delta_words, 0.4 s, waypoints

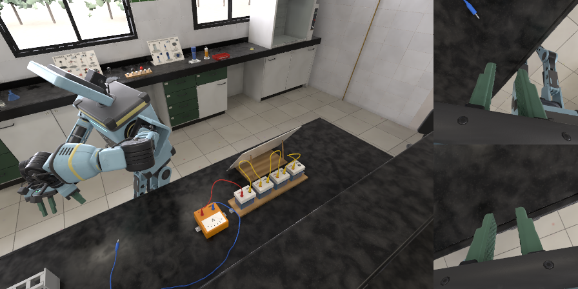R -754 804 549, 18 86 -48, -94 0 -34, 26. L -558 684 527, 10 99 12, -78 0 63, 26. Base. Camera 956, -2 63 78, 100 3 0

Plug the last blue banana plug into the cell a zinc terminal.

R left 1 down 1 L right 8 down 9 near 4 tipaway 3 ccw 4 tipright 2 open 8 B500500500
